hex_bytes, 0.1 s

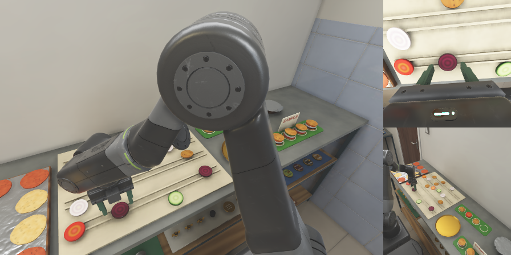R -208 548 325, 0 100 0, 87 0 49, 66. Base. Camera 601, 2 60 80, 100 -3 0

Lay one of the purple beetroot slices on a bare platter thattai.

80580D7FF800800800653800800800
